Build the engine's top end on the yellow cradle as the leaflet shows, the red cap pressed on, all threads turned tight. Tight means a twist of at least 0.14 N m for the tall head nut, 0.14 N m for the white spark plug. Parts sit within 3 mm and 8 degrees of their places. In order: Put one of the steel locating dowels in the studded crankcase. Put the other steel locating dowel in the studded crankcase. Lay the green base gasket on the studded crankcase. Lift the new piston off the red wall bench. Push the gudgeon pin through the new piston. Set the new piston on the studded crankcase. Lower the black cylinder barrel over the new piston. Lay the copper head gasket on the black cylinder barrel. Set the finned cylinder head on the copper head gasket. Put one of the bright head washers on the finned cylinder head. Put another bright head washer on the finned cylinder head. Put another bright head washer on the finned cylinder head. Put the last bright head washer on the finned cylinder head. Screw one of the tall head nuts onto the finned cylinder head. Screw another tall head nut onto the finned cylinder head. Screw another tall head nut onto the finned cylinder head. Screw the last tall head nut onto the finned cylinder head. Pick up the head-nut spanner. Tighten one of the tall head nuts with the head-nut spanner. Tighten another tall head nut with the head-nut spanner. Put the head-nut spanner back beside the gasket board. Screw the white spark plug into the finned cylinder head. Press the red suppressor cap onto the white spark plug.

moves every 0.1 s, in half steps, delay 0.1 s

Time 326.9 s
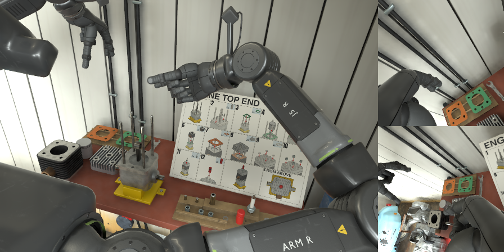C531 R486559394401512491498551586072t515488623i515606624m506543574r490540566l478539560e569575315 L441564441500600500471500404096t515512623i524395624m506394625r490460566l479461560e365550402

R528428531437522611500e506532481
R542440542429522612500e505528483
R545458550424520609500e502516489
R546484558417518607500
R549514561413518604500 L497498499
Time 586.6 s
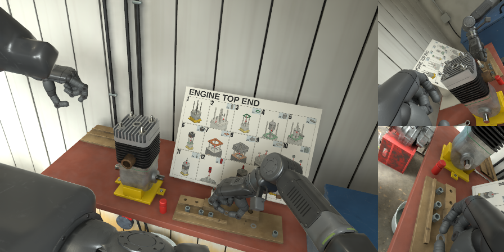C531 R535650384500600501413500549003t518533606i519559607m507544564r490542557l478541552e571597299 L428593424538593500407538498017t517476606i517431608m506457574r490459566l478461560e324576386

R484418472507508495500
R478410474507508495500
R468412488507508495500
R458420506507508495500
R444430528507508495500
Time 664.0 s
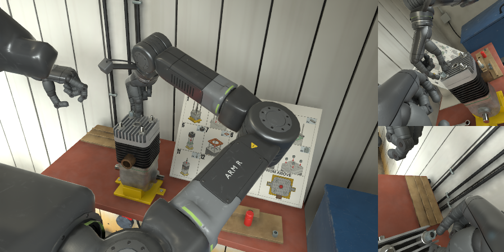C531 R468596427500600500455500589006t515532624i515562625m506543574r490541566l478539559e540569360 L428593424538593500407538498017t517476606i517431608m506457574r490459566l478461560e324576386

hold
hold
R481498488t501500500
R464498475e487488506
R474498462e502488495
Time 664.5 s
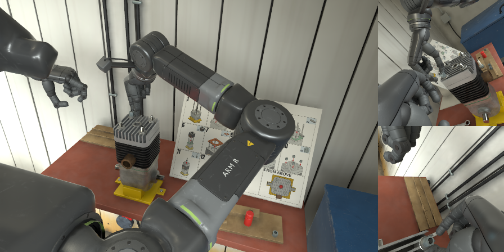C531 R467596427500600500456500590007t513531624i515562625m506543574r490541566l478539559e539569361 L427593424538593500407538498017t517476606i517431608m506457574r490459566l478461560e324576385

R500498462t505504500
R532498483
R546496510
R530498532
R505500534
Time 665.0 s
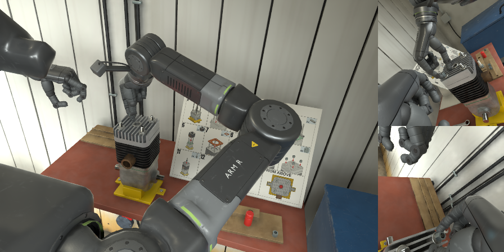C531 R467595422500600500455500589008t516532625i516567626m506543574r490541566l478539559e542568358 L427593424538593500407538498017t517476606i517431608m506457574r490459566l478461560e324576385

R470500512
R457498485
R473496465
R499496460
R532498483
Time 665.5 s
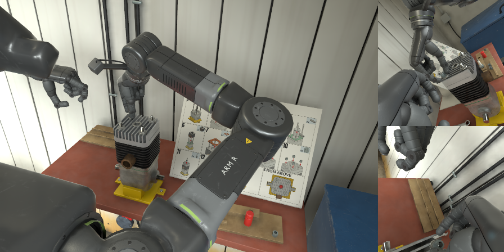C531 R463596423500600500455500589007t515530625i515562625m506543574r490541566l478539559e540568360 L427593424538593500407538498017t517476606i517431608m506457574r490459566l478461560e324576385

R548498509
R532500531
R505500534t499500500e483494512
R469498513
R457496485
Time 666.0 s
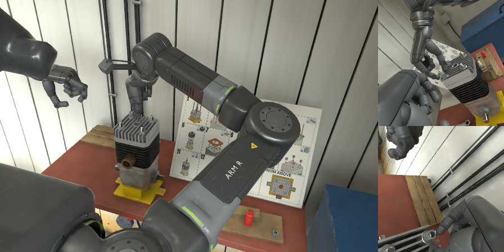C531 R468596427500600500455500590006t515531625i515562625m506543574r490541566l478539559e539567360 L428593424538593500407538498017t517476606i517431608m506457574r490459566l478461560e324576386

R475498464
R501496461t506504499
R533496484t503503499
R546498510t501501499
R532500531
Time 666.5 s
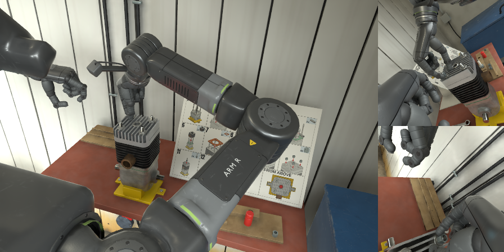C531 R466595422500600500455500589007t516532624i516565626m506543574r490541566l478539559e542568358 L427593423538593500407538498017t517476606i517431608m506457574r490459566l478461560e324576385

R505500534t499499500
R470498512
R457498485
R475496464
R501498460t505504500
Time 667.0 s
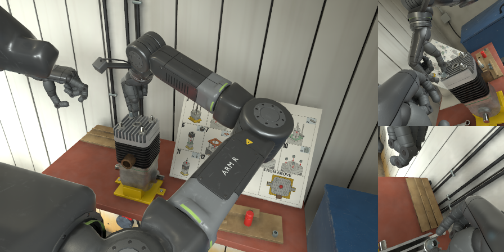C531 R465596426500600500456500590010t510527624i515562625m506543574r490541566l478539559e538568361 L428593424538593500407538498017t517476606i517431608m506457574r490459566l478461560e324576385

R532498483t503503500
R546498511t501501500e520504485
R532498531e500500500
R508500535e482498515
R470500510e473492520
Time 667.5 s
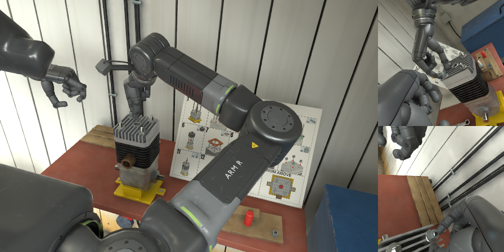C531 R469596426500600500455500589007t515531624i515563625m506543574r490541566l478539559e541568359 L427593424538593500407538498017t517476606i517431608m506457574r490459566l478461560e324576386

R457498485e481492513
R473494465
R504496463
R535498484
R548498509
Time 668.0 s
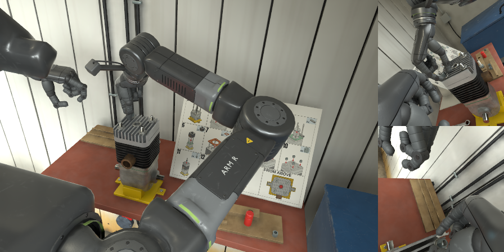C531 R465596421500600500455500589007t515531624i515562625m506543574r490541566l478539559e541567359 L427593424538593500407538498017t517476606i517431608m506457574r490459566l478461560e324576385

R532500531
R503500533i500494499
R468498511
R457496487
R482496479
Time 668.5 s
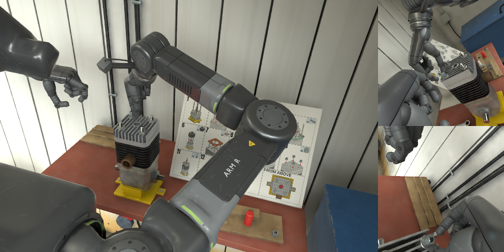C531 R466596426500600500456500590009t512528625i515562625m506543574r490541566l478539559e538568361 L428593424538593500407538498017t517476606i517431608m506457574r490459566l478461560e324576385

R509498484t504505499
R521498493
Rt500501500
hold
hold
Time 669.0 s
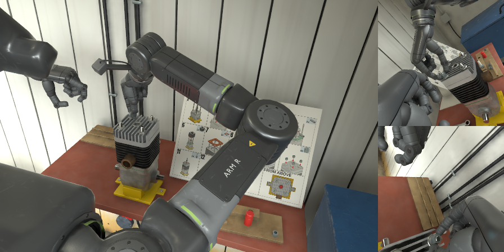C531 R466596424500600500455500590006t515532624i515562625m506543574r490541566l478539559e540568360 L427593424538593500407538498017t517476606i517431608m506457574r490459566l478461560e324576385

R501490497
R503480497t500499500i500501500
R508464493e502480493
R518454485e506474487
R546462467e533488467
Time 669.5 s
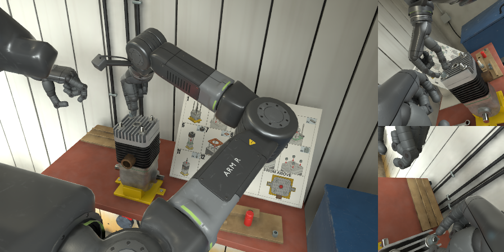C531 R467591424500600500455500589007t515531624i516563625m506543574r490541566l478539559e541565358 L427593424538593500407538498017t517476606i517431608m506457574r490459566l478461560e324576385

R571478450500502500500e556504449
R588502444e570518433
R589522446500502500500
R587542451
R586552455
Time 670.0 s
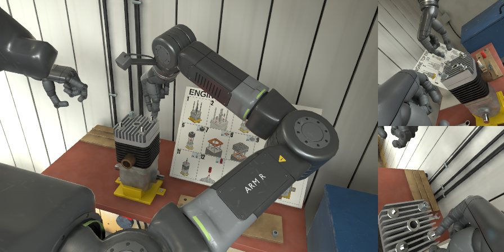C531 R486590411500600501457499590008t515530624i516563625m506543574r490541566l478539559e557570342 L428592424538593500407538498017t517476606i517431608m506457574r490459566l478461560e324576385

R587556457
R586558455500502500500
R586558455e540532408
R587558457
R585556458
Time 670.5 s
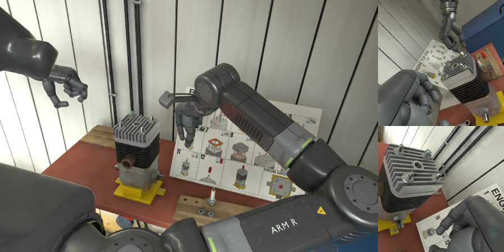C531 R507604402500600501458499591008t515530624i516563625m506543574r490541566l478539559e567579323 L427593424538593500407538498017t517476606i517431608m506457574r490459566l478461560e324576385

R584558456498502501500
R584558456
R585558458
R585556458
R585558458500502500500
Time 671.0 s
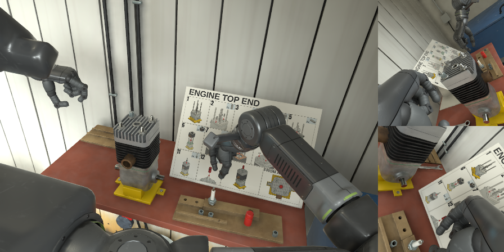C531 R531622390500600500459500591008t515530624i516563625m506543574r490541566l478539559e572585295 L428592424538593500407538498017t517476606i517431608m506457574r490459566l478461560e324576385

R583556458
R585558458
R584558456
R582556457499502498500
R574550462
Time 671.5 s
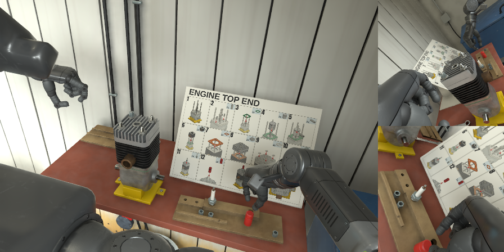C531 R554638379499600500459500591008t515530624i516563625m506543574r490541566l478539559e570585279 L428593424538593500407538498017t517476606i517431608m506457574r490459566l478461560e324576386

R563542468
R545530478
R527518486
R512508492
hold
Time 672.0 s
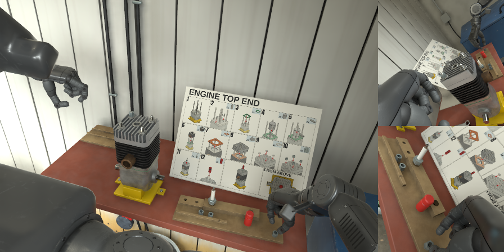C531 R567646373500600500460500592008t515530624i516563625m506543574r490541566l478539559e569584276 L428593424538593500407538498017t517476606i517431608m506457574r490459566l478461560e324576386

hold
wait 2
R498496501
R494496502
hold
hold
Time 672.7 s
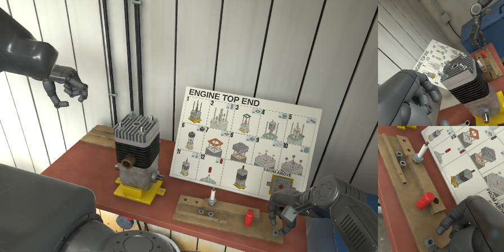C531 R567646373500600500460500592008t515530624i516563625m506543574r490541566l478539559e569584276 L428593424538593500407538498017t517476606i517431608m506457574r490459566l478461560e324576386

hold
R498506501
R498514501
R498522501500502500500
R498522501
R497518499
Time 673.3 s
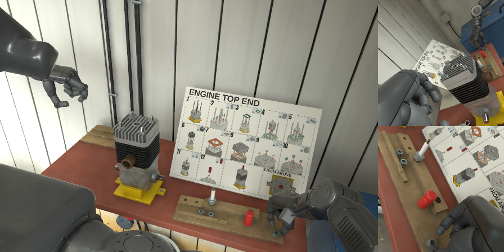C531 R567649373500600500461500592008t515530624i516563625m506543574r490541566l478539559e569585277 L428593424538593500407538498017t517476606i517431608m506457574r490459566l478461560e324576386

R497510499
hold
hold
Rt500503500i500498500
Rt500505500i500495500
